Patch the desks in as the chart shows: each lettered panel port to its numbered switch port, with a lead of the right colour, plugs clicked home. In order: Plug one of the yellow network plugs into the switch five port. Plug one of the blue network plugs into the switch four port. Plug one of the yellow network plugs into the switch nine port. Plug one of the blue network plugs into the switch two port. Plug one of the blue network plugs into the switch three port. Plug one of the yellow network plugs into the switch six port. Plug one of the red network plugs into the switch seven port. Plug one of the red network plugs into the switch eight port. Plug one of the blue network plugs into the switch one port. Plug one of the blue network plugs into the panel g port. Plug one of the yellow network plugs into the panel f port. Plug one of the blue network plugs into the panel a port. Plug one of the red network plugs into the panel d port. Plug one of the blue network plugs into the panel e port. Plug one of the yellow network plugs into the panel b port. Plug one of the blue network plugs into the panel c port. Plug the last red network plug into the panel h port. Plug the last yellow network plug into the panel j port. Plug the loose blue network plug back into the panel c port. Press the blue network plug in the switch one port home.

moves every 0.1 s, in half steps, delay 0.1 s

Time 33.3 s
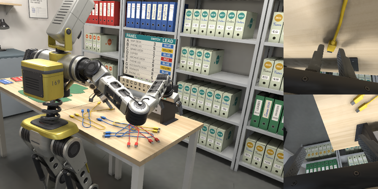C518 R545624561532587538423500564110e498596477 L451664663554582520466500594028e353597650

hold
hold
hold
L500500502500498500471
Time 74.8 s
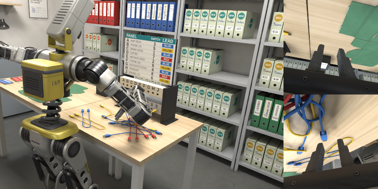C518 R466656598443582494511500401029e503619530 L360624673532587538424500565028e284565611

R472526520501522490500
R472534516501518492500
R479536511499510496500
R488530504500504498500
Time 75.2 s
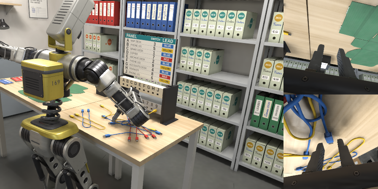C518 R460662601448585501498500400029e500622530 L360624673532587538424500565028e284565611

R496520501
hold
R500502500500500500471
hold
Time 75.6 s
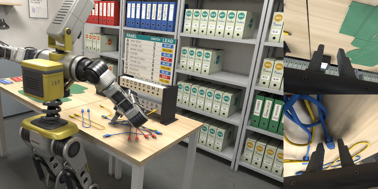C518 R459665602448586501497500400029e499623530 L360624673532587538424500565028e284565611

hold
hold
hold
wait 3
R504490499
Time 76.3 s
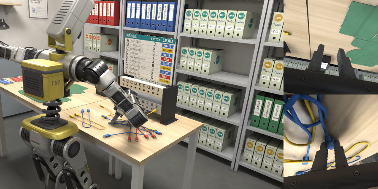C518 R459665602448586501497500400015e499623530 L360624673532587538424500565028e284565611

R512474500
R516450500
R518428500
R518416502500504500500
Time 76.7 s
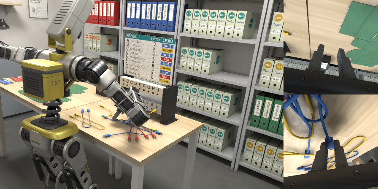C518 R462658602449586502497500400015e501622530 L360624673532587538424500565028e284565611

R519412508500510500500
R515424524500530502500
R508448545500560502500
R505470558501580504500
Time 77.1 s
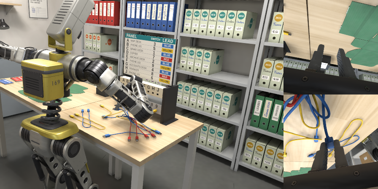C518 R465641605449586510480500402015e505617532 L360624673532587538424500564028e284564611

R504480562501586504500
R506486564502586502500
R508488563502588502500e472528516
R510494559502588502500
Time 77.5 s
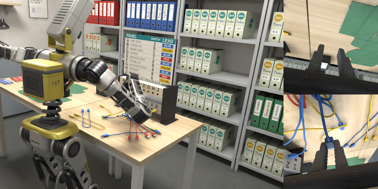C518 R467637618464585539426500432015e503619532 L360624673532587538424500564028e284565611

R510500559502588502500
R511504557504588499500
R513510555504590499500
R513514553502590500500
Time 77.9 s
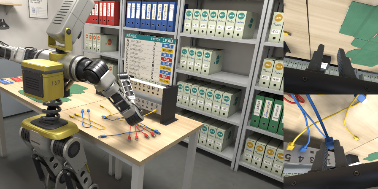C518 R469637631495583555400500491015e494626540 L360624673532587538424500564028e284565611

R513520551502588500500
R514522549502580498500
R518524546502566498500
R524524545502546498500
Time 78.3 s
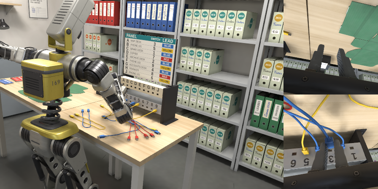C518 R472641642528582549413500549015e480630553 L360624673532587538424500564028e284565611

R527524541500526500500
R527522535500512500500
R524520531
R519512522
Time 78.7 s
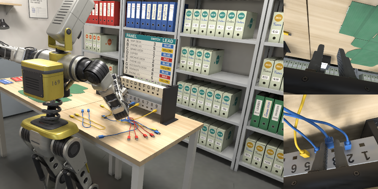C518 R477646650537582544423500564015e475629561 L360624673532587538424500565028e284565611

R509504511
R502502502
hold
hold
R507500507504500498500
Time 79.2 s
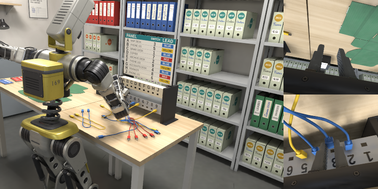C518 R479647652537582544423500564015e475628562 L360624673532587538424500565028e284565611

R514502516507500493500
R516502518
R514500516504502498500
R512498515
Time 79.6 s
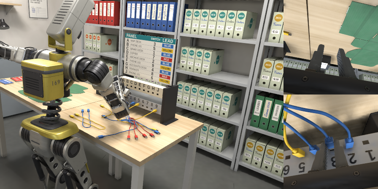C518 R482648655539579546423501564015e475627562 L360624673532587538424500564028e284565611

R514500516
R519500520
R519500522
R519502520
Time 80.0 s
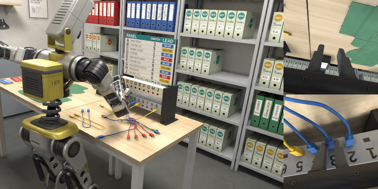C518 R483647657539580545424500565015e475626564 L360624672532587538424500564028e284564611

hold
R507502505
R502502500
R500502500
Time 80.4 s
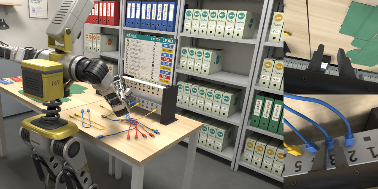C518 R484647657539580546424500565015e475626565 L360624672532587538424500564028e284565611

R500500500
hold
hold
R500500500500500500511
hold
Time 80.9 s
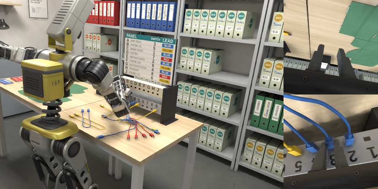C518 R484647657540579547424500565015e475626564 L360624673532587538424500565028e284565611

hold
hold
R495492495
R490476487
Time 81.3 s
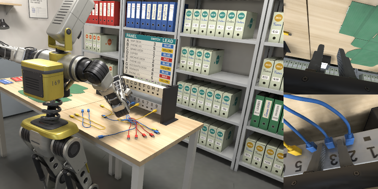C518 R484647657539579547424500565026e475626564 L360624673532587538424500565028e284565611

R477462479500494500503
R460454473500486500500
R435458466498470500500
R404468462498448500500e513510474
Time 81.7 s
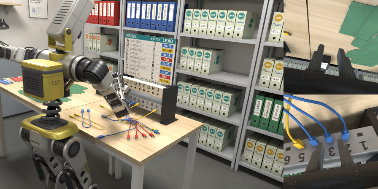C518 R479640653537579549421500561029e476627563 L360624673532587538424500565028e284565611

R384480456498430500500
R373488454496422501500
R369496452496422502500
R369506450496422502500
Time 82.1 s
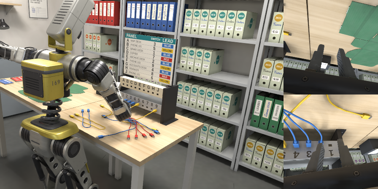C518 R456635644512580559402501519029e478629557 L360624673532587538424500565028e284565611

R368518448498422500500
R372528448498422500500
R377540449498426500500
R383550450498428500500
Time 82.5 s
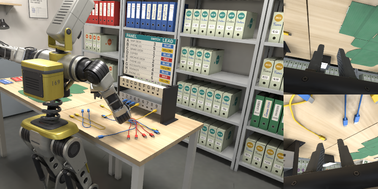C518 R429638633479581555407501464029e478631554 L360624673532587538424500565028e284565611

R395554455498438500500
R419554466498452500500
R443552479498468500500
R467548492500482500500
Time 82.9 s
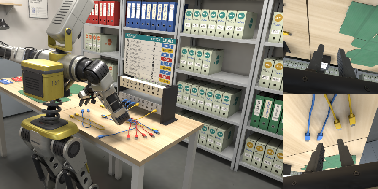C518 R407649624458582539432500427029e475632554 L360624673532587538424500564028e284565611

R484534498
R496516501
hold
hold
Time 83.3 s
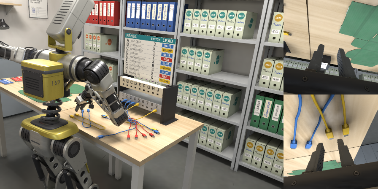C518 R402656623455582536438500422029e473633553 L360624673532587538424500565028e284565611

hold
hold
R493512507500498500500
R487526512
R483532512500498500500
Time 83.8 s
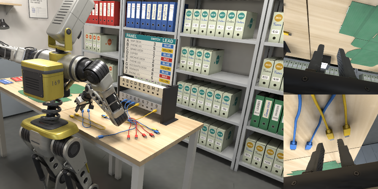C518 R402658624455582535439500421029e473633553 L360624673532587538424500565028e284565611

R483532510500498500500
R489530507
R495522505
R498512500
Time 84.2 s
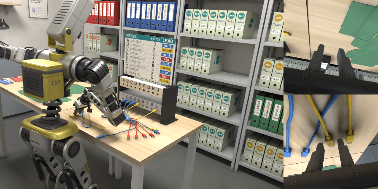C518 R399665626455582535439500421029e470634554 L360624673532587538424500564028e284565611

R498504500500500500471
R500500500
hold
hold
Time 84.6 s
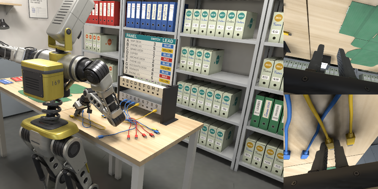C518 R399665626455582535439500420015e470634553 L360624673532587538424500565028e284565611

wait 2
R502498500
R507482495
R513462490
R519438488
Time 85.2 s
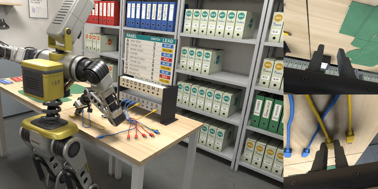C518 R400663625455582535439500421015e471634553 L360624673532587538424500565028e284565611

R527424489500504500500
R552422495500516500500
R581434500498530500500
R609454504498548500500
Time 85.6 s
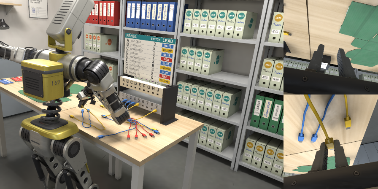C518 R408647624458582539433500426015e475632554 L360624673532587538424500565028e284565611

R626472508500564500500
R636484509500574500500
R638490507500576500500
R640494504500578498500
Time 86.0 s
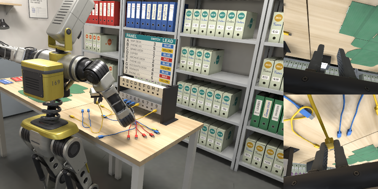C518 R435641625479582553407499464015e483631546 L360624673532587538424500565028e284565611

R640496504500580498500
R641498502500580500500
R641500500500580500500
R639504498500576498500
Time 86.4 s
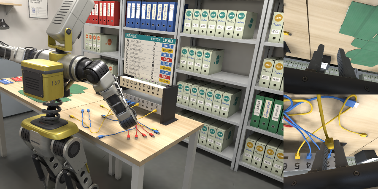C518 R465640626512582556402499521015e486631539 L360624673532587538424500565028e284564611

R633506499500568498500
R612512508500550498500
R587520517500532500500
R562522524500516500500
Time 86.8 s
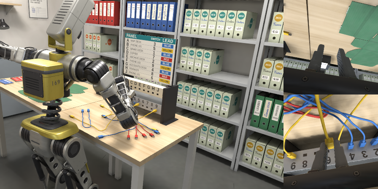C518 R490642626534582546420500560015e487631539 L360624673532587538424500564028e284564611

R544522529500506500500
R532518530
R526516527
R514510516
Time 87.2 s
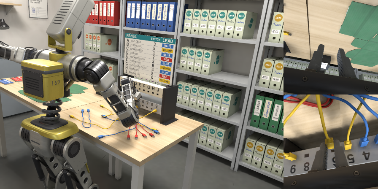C518 R500646632536582544423500564015e488629542 L360624673532587538424500564028e284565611

hold
hold
R500500500
hold
R507502507502500498500
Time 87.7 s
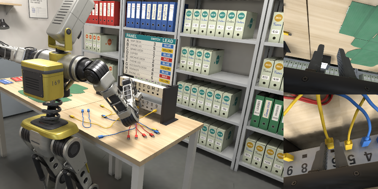C518 R501647634536582544423500564015e488629543 L360624673532587538424500565028e284565611

R512502513503500496500
R514500514503500496500
R512500515
R512500515
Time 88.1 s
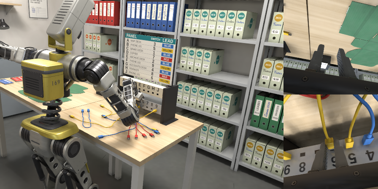C518 R503647636539580546423500564015e488629544 L360624673532587538424500565028e284565611

R512500517
R516500518
R517502520
R516502518
